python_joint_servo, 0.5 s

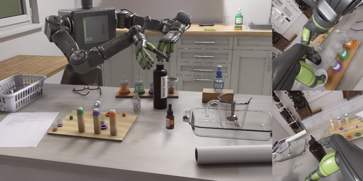R joints 63 6 -59 89 -10 -102 139, 642 -35 190, 83 25 -50, 29 -96 0, 96, tips 15 -12 123, 21 106 124, 4 106 125, -13 107 122, -28 105 102. L joints 79 29 -63 72 104 -68 -40, 578 62 166, 5 -21 -98, -23 95 -21, 45, tips 15 -16 124, 24 -77 125, 6 -77 125, -10 -41 66, -21 -39 60. Torso joints 420. Base. Camera 1623 -955 512, -74 59 -32, 64 77 -3
right.servo_j([1.099, 0.104, -1.025, 1.561, -0.166, -1.784, 2.432])
right.gripper.move(0.096)
right.move_thumb(0.015, -0.012, 0.123)
right.move_index(0.021, 0.106, 0.124)
right.move_middle(0.004, 0.106, 0.125)
right.move_ring(-0.013, 0.107, 0.122)
right.move_little(-0.028, 0.105, 0.102)
left.servo_j([1.381, 0.512, -1.092, 1.252, 1.816, -1.195, -0.701])
left.gripper.move(0.045)
left.move_thumb(0.015, -0.016, 0.124)
left.move_index(0.024, -0.077, 0.125)
left.move_middle(0.006, -0.077, 0.125)
left.move_ring(-0.010, -0.041, 0.066)
left.move_little(-0.021, -0.039, 0.060)
torso.move(0.420)
base.move(0.000, 0.000, 0.000)

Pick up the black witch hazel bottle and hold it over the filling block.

right.servo_j([1.097, 0.110, -1.024, 1.576, -0.167, -1.792, 2.432])
right.move_thumb(0.015, -0.015, 0.122)
right.move_middle(0.004, 0.107, 0.125)
right.move_little(-0.028, 0.104, 0.103)
left.servo_j([1.386, 0.509, -1.096, 1.262, 1.810, -1.194, -0.687])
left.gripper.move(0.046)
left.move_thumb(0.015, -0.017, 0.124)
left.move_middle(0.006, -0.079, 0.125)
left.move_little(-0.021, -0.038, 0.060)
base.move(0.019, 0.038, -0.148)
